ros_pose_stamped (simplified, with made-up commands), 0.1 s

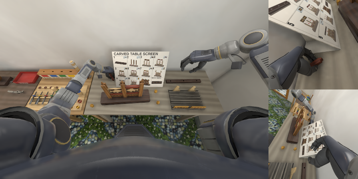R 442 -309 307, 3 9 -100, 37 93 10, 30, tips 15 24 124, 24 69 125, 6 70 125, -10 40 66, -21 39 60. L 598 212 17, 0 -1 -100, -48 88 0, 14, tips 15 -32 124, 24 -62 125, 6 -61 125, -10 -40 65, -21 -40 58. Base. Head 0 62. Camera 98 -1 714, 47 0 -88, 0 -100 0
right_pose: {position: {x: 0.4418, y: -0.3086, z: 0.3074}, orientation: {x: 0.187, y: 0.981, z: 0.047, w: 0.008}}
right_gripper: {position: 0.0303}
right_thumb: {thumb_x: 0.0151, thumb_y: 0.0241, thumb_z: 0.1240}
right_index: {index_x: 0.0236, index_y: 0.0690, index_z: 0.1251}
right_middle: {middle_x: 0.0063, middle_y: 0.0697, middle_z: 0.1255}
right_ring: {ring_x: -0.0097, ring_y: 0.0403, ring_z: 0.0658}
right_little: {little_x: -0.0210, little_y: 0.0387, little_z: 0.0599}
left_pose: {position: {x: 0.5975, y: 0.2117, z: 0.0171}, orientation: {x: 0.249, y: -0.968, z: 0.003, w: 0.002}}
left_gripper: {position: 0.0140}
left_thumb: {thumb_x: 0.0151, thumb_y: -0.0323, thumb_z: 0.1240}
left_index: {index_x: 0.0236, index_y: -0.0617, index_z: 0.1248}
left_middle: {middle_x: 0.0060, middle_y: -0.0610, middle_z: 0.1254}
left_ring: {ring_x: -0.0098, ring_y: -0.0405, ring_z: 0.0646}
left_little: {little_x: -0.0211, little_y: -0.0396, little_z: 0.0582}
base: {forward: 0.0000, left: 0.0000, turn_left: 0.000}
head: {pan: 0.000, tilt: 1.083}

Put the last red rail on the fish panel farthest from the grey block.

right_pose: {position: {x: 0.4418, y: -0.3085, z: 0.3073}, orientation: {x: 0.187, y: 0.981, z: 0.047, w: 0.008}}
right_gripper: {position: 0.0304}
right_thumb: {thumb_x: 0.0152, thumb_y: 0.0240, thumb_z: 0.1239}
right_index: {index_x: 0.0236, index_y: 0.0697, index_z: 0.1251}
right_middle: {middle_x: 0.0063, middle_y: 0.0701, middle_z: 0.1255}
right_ring: {ring_x: -0.0098, ring_y: 0.0403, ring_z: 0.0658}
right_little: {little_x: -0.0208, little_y: 0.0391, little_z: 0.0598}
left_pose: {position: {x: 0.5978, y: 0.2109, z: 0.0169}, orientation: {x: 0.250, y: -0.968, z: 0.003, w: 0.002}}
left_gripper: {position: 0.0000}
left_thumb: {thumb_x: 0.0168, thumb_y: -0.0478, thumb_z: 0.1195}
left_index: {index_x: 0.0229, index_y: -0.0562, index_z: 0.1232}
left_middle: {middle_x: 0.0055, middle_y: -0.0532, middle_z: 0.1226}
left_ring: {ring_x: -0.0098, ring_y: -0.0403, ring_z: 0.0617}
left_little: {little_x: -0.0210, little_y: -0.0395, little_z: 0.0558}
base: {forward: 0.0001, left: 0.0000, turn_left: 0.000}
